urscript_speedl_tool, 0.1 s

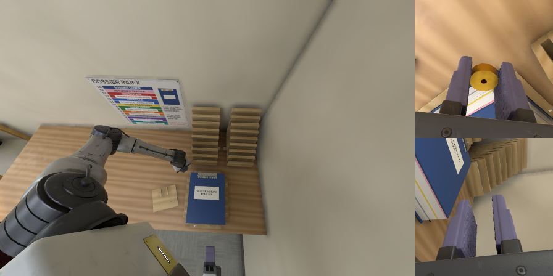R 12 791 -152, 4 9 100, 0 -100 9, 20. L -155 871 250, 0 100 0, 83 0 56, 27. Base. Head 42 62. Camera 951, 0 88 47, 100 0 0

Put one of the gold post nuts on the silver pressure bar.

speedl(in_tool([0.000, 0.000, 0.000, 0.00, 0.00, 0.00]), a=5) # right
rq_move(199) # right
speedl(in_tool([-0.166, 0.091, -0.061, -0.02, 0.01, -1.13]), a=5) # left
rq_move(254) # left
set_base([0.000, 0.000, 0.00])
set_head([0.00, 0.00])
